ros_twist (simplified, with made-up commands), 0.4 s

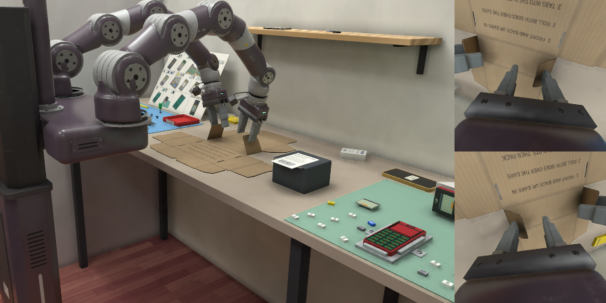R 575 -70 913, 3 31 -95, 0 95 31, 50. L 575 74 914, 2 -31 -95, -1 95 -31, 50. Base. Camera -415 -1129 1306, 62 72 -30, 76 -64 2

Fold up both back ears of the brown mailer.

right_twist: {linear: {x: -0.002, y: 0.059, z: -0.068}, angular: {x: 0.00, y: 0.00, z: 0.00}}
right_gripper: {position: 0.050}
left_twist: {linear: {x: 0.002, y: -0.058, z: -0.069}, angular: {x: -0.01, y: 0.00, z: 0.00}}
left_gripper: {position: 0.050}
cmd_vel: {linear: {x: 0.000, y: 0.000}, angular: {z: 0.000}}
